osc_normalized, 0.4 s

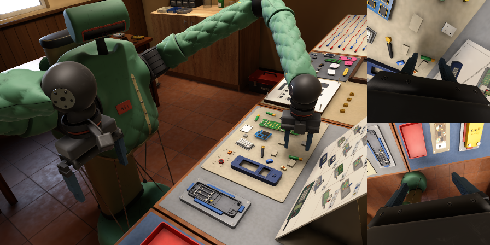R 529 -438 260, 0 0 -100, 0 -100 0, 110. L 784 116 47, 0 0 -100, 97 25 0, 54. Camera 954 -671 659, -53 65 -54, 81 57 -11

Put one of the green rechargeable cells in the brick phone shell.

[0.002, 0.001, -0.001, 0.000, 0.000, 0.000, -1.00, 0.025, -0.050, -0.028, 0.006, 0.005, -0.147, 0.03]
